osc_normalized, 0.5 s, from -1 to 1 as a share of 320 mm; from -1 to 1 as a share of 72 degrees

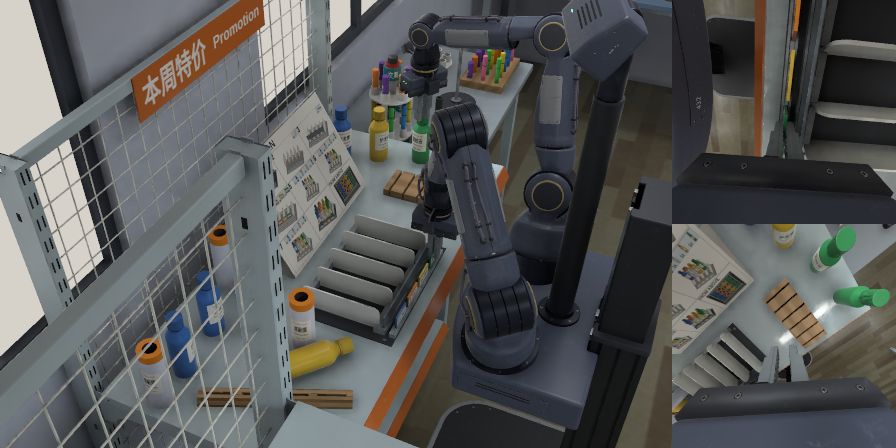R 425 -341 272, 0 1 -100, -57 -82 0, 14. L 292 -106 47, 0 1 -100, 100 0 0, 3. Base. Camera -113 1234 1278, 35 -69 -64, -90 -43 -2

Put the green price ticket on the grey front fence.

[0.000, -0.001, 0.000, 0.000, 0.000, 0.000, 0.74, 0.002, -0.001, 0.000, 0.000, 0.000, 0.000, 1.00, 0.000, 0.000, 0.000]
